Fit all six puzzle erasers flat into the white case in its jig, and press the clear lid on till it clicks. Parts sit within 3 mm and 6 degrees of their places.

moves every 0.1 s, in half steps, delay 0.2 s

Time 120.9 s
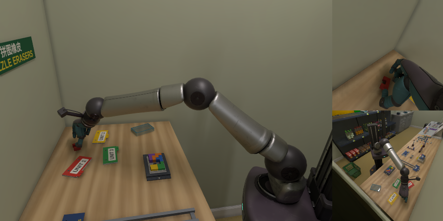C524 R409618435472595489449495586030t516516607i516578608m506543574r490540566l478539560e525549402

R502530504e493514509
R504522502
hold
hold
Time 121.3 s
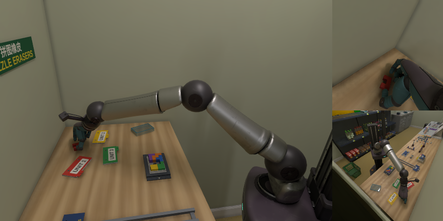C524 R409623436473596489448495585030t516516607i516578608m506543574r490540566l478539560e524551403

hold
R502500502
hold
hold
Rt501505499i501495500
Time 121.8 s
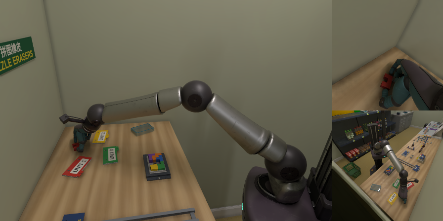C524 R409624436472596489448495585030t516516607i516578608m506543574r490540566l478539560e523551403

hold
Ri500495500
Rt500504500i500495500
Ri500495500
Ri501495500
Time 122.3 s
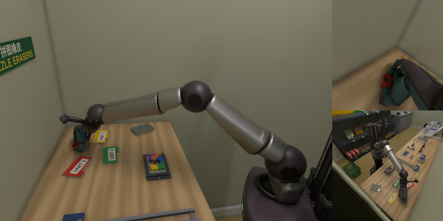C524 R409624436472596489448495586023t517520606i516573608m506543574r490540566l478539560e523551403

Rt500499500i500498499
R502498500t500503499i501496498m500500497r500500498l501500498
Rt500506498i501494497r500500497
Rt500507498m500500497l501500497
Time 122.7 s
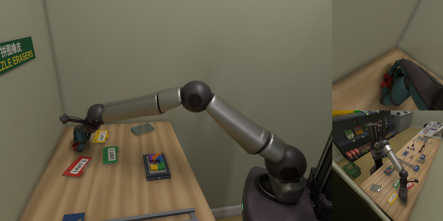C524 R409624436472596489448495586022t517520607i517570608m506544574r490540566l479539559e523551403

R502488500t501508498i501492498m500500497r500500497l501500497
R504472502t501508498m500500497r500500497
R512454499500496500500m500500497r500500497l500500498
R527440493498490502500m500500497r500500497l500500498
